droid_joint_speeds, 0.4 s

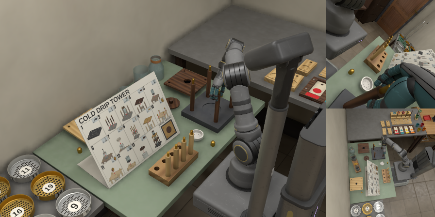R joints 13 23 -46 92 37 103 -147, 327 -210 172, 0 0 -100, 9 100 0, 26, tips 13 20 105, 20 59 106, 5 59 106. Torso joints 435. Base. Camera -352 1017 1237, 48 -61 -63, -79 -62 -1

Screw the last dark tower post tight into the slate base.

[0.01, 0.00, 0.00, 0.00, 0.00, 0.01, 0.00, 0.75, 0.000, 0.011, 0.000, 0.000, -0.013, 0.000, 0.000, -0.013, 0.000, 0.000, 0.000, 0.000, 0.000]
